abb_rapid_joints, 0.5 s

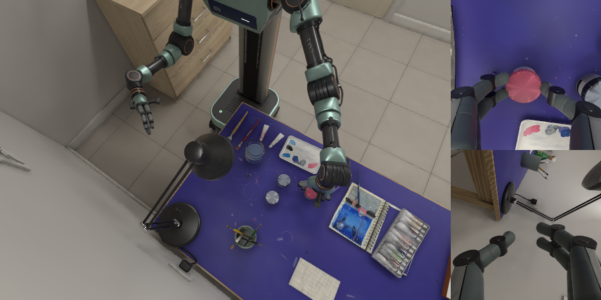R joints 23 0 81 73 -58 -88, 671 -49 144, 57 81 -12, -21 28 94, 29, tips 0 -23 145, 12 22 147, -12 22 146. L joints 39 44 52 33 -98 75, 517 615 38, 1 1 -100, 19 -98 0, 40, tips 0 27 145, 12 -29 146, -12 -30 146. Torso joints 609. Camera 833 489 940, -29 -26 -92, -56 83 -6
T_ROB_R: MoveAbsJ [22.9,0.1,81.1,72.7,-58.1,-88.3], vmax, fine, tool0;
T_ROB_R: g_MoveTo 28.7;
T_ROB_R: Set_thumb [0.0,-23.4,145.3];
T_ROB_R: Set_index [11.5,22.3,146.8];
T_ROB_R: Set_middle [-11.5,22.3,146.2];
T_ROB_L: MoveAbsJ [39.0,44.4,51.9,33.4,-98.1,74.8], vmax, fine, tool0;
T_ROB_L: g_MoveTo 40.1;
T_ROB_L: Set_thumb [0.0,27.2,144.6];
T_ROB_L: Set_index [11.5,-29.4,146.3];
T_ROB_L: Set_middle [-11.5,-30.4,146.0];
Set_torso [609.2];

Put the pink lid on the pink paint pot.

T_ROB_R: MoveAbsJ [23.1,0.0,80.7,72.7,-58.0,-88.4], vmax, fine, tool0;
T_ROB_R: Set_thumb [0.0,-23.5,145.2];
T_ROB_R: Set_index [11.5,22.2,146.8];
T_ROB_R: Set_middle [-11.5,21.8,146.2];
T_ROB_L: MoveAbsJ [38.8,44.0,50.9,33.2,-97.6,9.4], vmax, fine, tool0;
T_ROB_L: g_MoveTo 25.5;
T_ROB_L: Set_thumb [0.0,-3.3,131.8];
T_ROB_L: Set_index [11.5,-2.5,138.3];
T_ROB_L: Set_middle [-11.5,-3.5,138.1];
